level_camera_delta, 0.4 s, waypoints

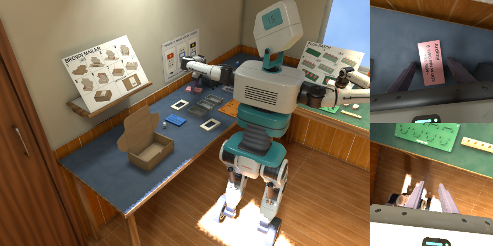R 856 1031 1576, -6 97 23, 84 17 -51, 42. L 29 1150 2042, -19 98 7, 35 0 94, 89. Base. Camera 1167, -2 58 81, 100 4 0

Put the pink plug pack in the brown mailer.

R500500500 L499499500500499500462 B500500500
